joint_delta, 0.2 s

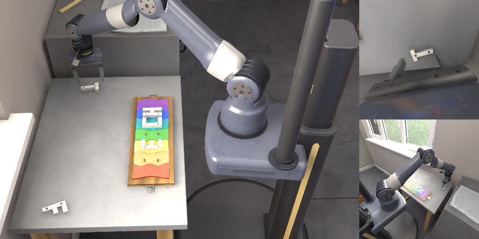R joints 19 60 55 0 65 56, 617 -192 903, -2 0 -100, 97 26 -1, 79. Torso joints 537. Base. Camera 174 1019 1921, 7 -71 -70, -100 -9 0

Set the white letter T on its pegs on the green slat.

R501518478499499499500 B500500500
